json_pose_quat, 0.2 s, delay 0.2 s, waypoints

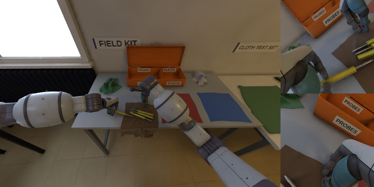R 687 -31 842, -24 2 -97, 97 -7 -24, 5, tips 21 45 153, 30 69 154, 6 71 155. L 622 186 839, -1 0 -100, -98 22 1, 1, tips 25 -42 133, 27 -70 136, 8 -55 79. Base. Head 0 45. Camera 195 0 1447, 71 0 -71, 0 -100 0
{"right": {"position": [0.687, -0.031, 0.842], "rotation": [0.089, -0.727, -0.676, 0.081], "gripper": 0.005, "thumb": [0.021, 0.045, 0.153], "index": [0.030, 0.069, 0.154], "middle": [0.006, 0.071, 0.155]}, "left": {"position": [0.622, 0.186, 0.839], "rotation": [0.003, 0.625, -0.781, -0.001], "gripper": 0.001, "thumb": [0.025, -0.042, 0.133], "index": [0.027, -0.070, 0.136], "middle": [0.008, -0.055, 0.079]}, "base": [0.000, 0.000, 0.000], "head": [0.001, 0.786]}

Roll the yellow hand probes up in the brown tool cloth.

{"right": {"position": [0.703, -0.031, 0.840], "rotation": [0.087, -0.724, -0.680, 0.080], "gripper": 0.007, "index": [0.030, 0.076, 0.156]}, "left": {"position": [0.623, 0.186, 0.839], "rotation": [0.001, 0.622, -0.783, -0.005], "gripper": 0.000, "thumb": [0.025, -0.046, 0.131], "index": [0.028, -0.065, 0.134]}}
